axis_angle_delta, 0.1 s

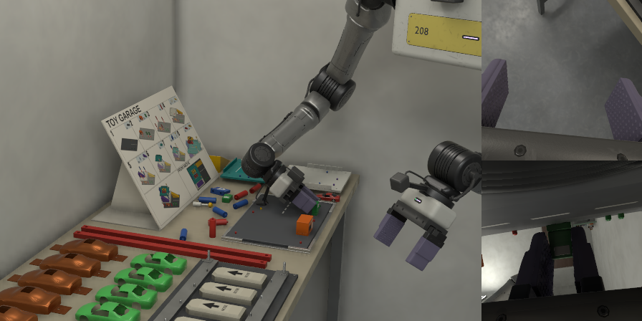R 172 -298 39, -42 70 -57, -86 -51 0, 21. L 466 198 181, 54 -19 -82, -34 -94 0, 94. Base. Camera 1451 893 724, -62 -72 -31, -76 65 2

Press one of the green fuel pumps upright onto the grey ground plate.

right position: -0.1 0.2 -0.8; rotation: -0.82 -0.49 -0.28 0.2; gripper: 0.0
left position: 0.0 0.0 0.0
base: 0.0 0.0 0.0
